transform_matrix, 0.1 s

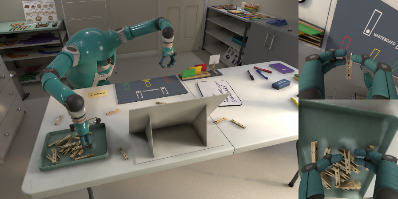R 601 -552 769, 0 0 -100, 88 -48 0, 24, tips 0 -21 129, 12 20 130, -12 20 130. L 574 179 858, 1 0 -100, -34 -94 -1, 9, tips 0 15 130, 12 -11 130, -12 -11 130. Base. Camera 1231 -879 1451, -51 65 -57, 80 60 -3
right matrix: 0.483 0.875 0.002 0.601 0.875 -0.483 0.000 -0.552 0.001 0.001 -1.000 0.769; gripper: 0.024; thumb: 0.000 -0.021 0.129; index: 0.012 0.020 0.130; middle: -0.012 0.020 0.130
left matrix: 0.940 -0.342 0.013 0.574 -0.342 -0.940 0.004 0.179 0.011 -0.009 -1.000 0.858; gripper: 0.009; thumb: 0.000 0.015 0.130; index: 0.012 -0.011 0.130; middle: -0.012 -0.011 0.130
base: 0.000 0.000 0.000

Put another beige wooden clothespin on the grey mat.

right matrix: 0.488 0.873 0.002 0.601 0.873 -0.488 0.000 -0.552 0.001 0.001 -1.000 0.764; thumb: 0.000 -0.021 0.130
left gripper: 0.000; thumb: 0.000 0.011 0.128; index: 0.012 -0.006 0.127; middle: -0.012 -0.007 0.128
